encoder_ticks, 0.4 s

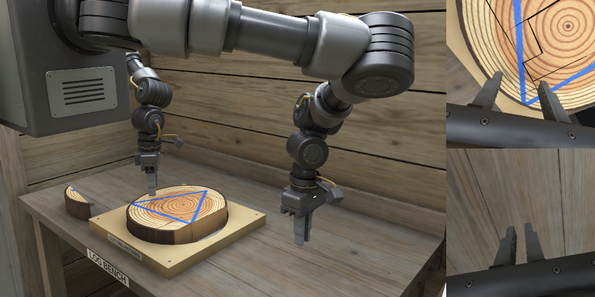R joints 77 50 -114 104 -58 -16 52, 429 -362 109, 0 0 -100, -100 1 0, 14. L joints 81 14 -123 110 -59 -20 -40, 390 129 109, 1 0 -100, -68 -73 0, 55. Torso joints 943. Base. Camera -260 -764 556, 70 65 -29, 68 -74 -1
2927,2618,748,3234,1383,1868,2643,14,2973,2207,644,3302,1381,1818,1598,55,943,0,0,2048

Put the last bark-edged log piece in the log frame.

2927,2618,748,3235,1384,1867,2643,14,2935,2433,610,3483,1387,1674,1202,55,943,0,0,2048
